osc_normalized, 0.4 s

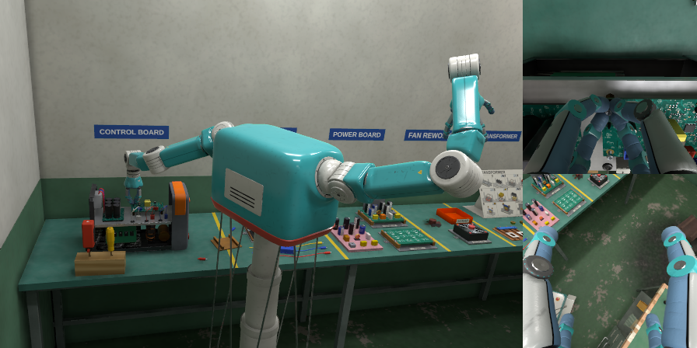R 330 -453 792, 67 9 -74, -31 -87 -38, 126, tips 0 -73 123, 72 0 123, 0 72 123, -72 0 123. L -133 794 189, -1 0 -100, 94 35 -1, 6, tips 0 9 123, 10 0 124, 0 -11 124, -10 0 123. Base. Camera -954 -1001 1011, 63 70 -32, 76 -65 8

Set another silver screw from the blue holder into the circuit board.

[0.000, 0.000, 0.000, 0.000, 0.000, 0.000, -1.00, 0.000, 0.000, 0.000, 0.000, 0.000, 0.000, 0.000, 0.000, 0.000, 0.000, 0.000, 0.000, 0.000, 0.000, 0.000, 0.000, 0.000, 0.000, 0.81, 0.000, 0.032, 0.007, 0.045, 0.000, 0.012, 0.000, -0.042, 0.011, -0.043, 0.000, 0.013, 0.000, 0.000, 0.000]
